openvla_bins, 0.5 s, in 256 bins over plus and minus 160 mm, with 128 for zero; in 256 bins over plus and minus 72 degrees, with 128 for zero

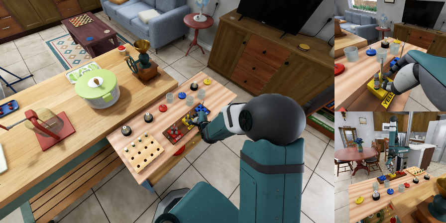R 145 44 838, -46 16 87, 55 -72 42, 8, tips 15 31 124, 16 63 125, 6 45 64. Base. Head 50 57. Camera 805, 0 -54 -84

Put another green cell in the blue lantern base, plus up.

123 91 67 127 128 125 28 128 126 128 127 130 128 128 126 131 128 128 128 128 128
